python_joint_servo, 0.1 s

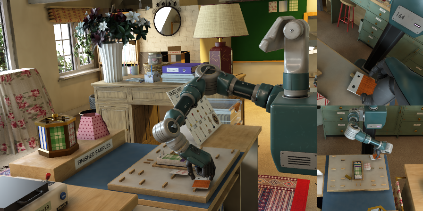R joints 107 8 -116 97 -44 91 70, 358 13 57, 4 -24 -97, -99 -17 0, 30, tips 15 16 124, 15 78 125, 6 44 74, -10 40 66, -22 39 60. Torso joints 559. Camera -43 1227 597, 40 -89 -21, -91 -40 -6
arm.servo_j([1.864, 0.144, -2.017, 1.694, -0.771, 1.590, 1.229])
arm.gripper.move(0.030)
arm.move_thumb(0.015, 0.016, 0.124)
arm.move_index(0.015, 0.078, 0.125)
arm.move_middle(0.006, 0.044, 0.074)
arm.move_ring(-0.010, 0.040, 0.066)
arm.move_little(-0.022, 0.039, 0.060)
torso.move(0.559)

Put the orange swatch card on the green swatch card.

arm.servo_j([1.851, 0.143, -2.025, 1.693, -0.782, 1.580, 1.227])
arm.move_index(0.015, 0.077, 0.125)
arm.move_ring(-0.010, 0.040, 0.065)
arm.move_little(-0.021, 0.039, 0.060)
